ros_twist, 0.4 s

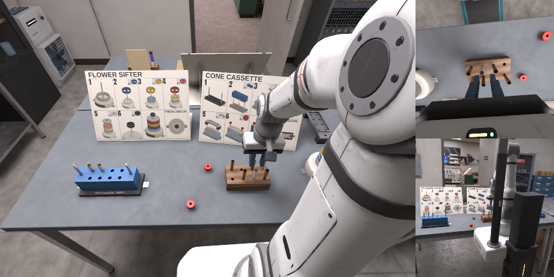R 380 -36 151, 1 1 -100, 5 100 1, 23. Base. Camera 3 145 684, 68 -4 -73, -6 -100 0

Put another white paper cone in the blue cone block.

twist: {linear: {x: -0.003, y: -0.013, z: -0.036}, angular: {x: 0.00, y: 0.00, z: 0.00}}
gripper: {position: 0.023}
cmd_vel: {linear: {x: 0.000, y: 0.000}, angular: {z: 0.000}}
